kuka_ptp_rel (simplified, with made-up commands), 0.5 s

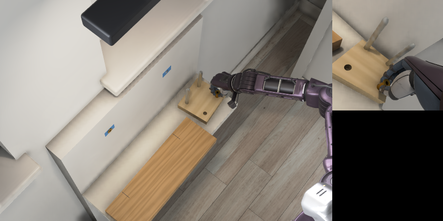R joints 56 61 -78 80 57 -36 32, 554 -350 48, 0 0 -100, 100 1 0, 4, tips 13 31 104, 20 48 105, 5 47 105, -8 34 52, -18 33 47. Torso joints 625. Base. Camera 189 351 1569, 27 -32 -91, -76 -65 0

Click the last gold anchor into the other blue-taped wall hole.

PTP_REL {A1 2.03, A2 2.85, A3 1.34, A4 5.14, A5 -0.29, A6 -3.48, A7 1.17}
GRIP(0.0)
SET_thumb({thumb_x -1.1, thumb_y -2.6, thumb_z 0.0})
SET_ring({ring_x 0.1, ring_y -0.1, ring_z -2.6})
SET_little({little_x -0.4, little_y 0.0, little_z -2.6})
